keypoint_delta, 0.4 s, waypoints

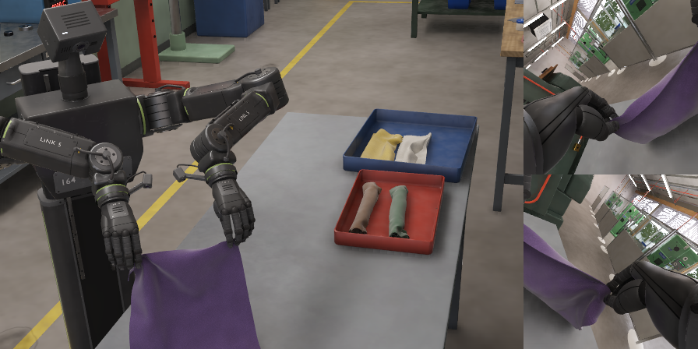R -279 721 1171, 8 97 -22, 33 -24 -91, 0, tips 13 40 102, 19 47 105, 3 44 104, -11 42 103, -23 43 92. L -98 721 1236, 8 97 -22, -33 23 92, 0, tips 14 -37 103, 18 -49 105, 3 -47 105, -11 -42 102, -24 -45 92. Base. Camera 1757, -2 43 90, 100 5 0

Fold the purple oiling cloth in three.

R522471500501499498501499498t501508496i499490496m500499499r500500500l500501500 L521471504501500500501499500t501489495i499509497m500503498r500499500l500500500 B500500500
